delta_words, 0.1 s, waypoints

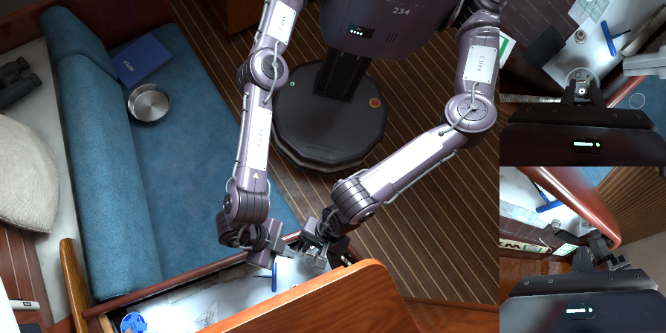R 92 944 67, 64 74 -20, 30 0 95, 0. L 158 1007 77, -17 95 -27, -87 -2 50, 25. Camera 1760, -1 96 30, 100 1 0

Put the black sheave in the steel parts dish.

R right 1 down 1 away 1 L left 5 down 20 near 6 tipnear 2
